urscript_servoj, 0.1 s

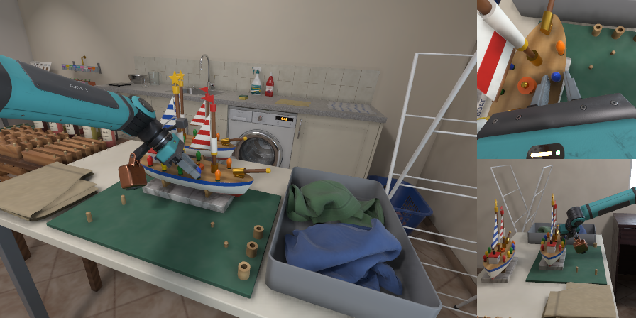R joints -11 9 101 -47 63 -90, 794 -3 134, 34 -59 -73, -86 -50 1, 28. Base. Camera 276 -338 443, 86 33 -40, 38 -92 5
servoj([-0.1943, 0.1524, 1.7595, -0.8146, 1.1021, -1.5660])
rq_move(190)
set_base([0.000, 0.000, 0.0000])

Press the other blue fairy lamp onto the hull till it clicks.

servoj([-0.1937, 0.1515, 1.7581, -0.8093, 1.1030, -1.5699])
set_base([0.000, 0.000, -0.0002])
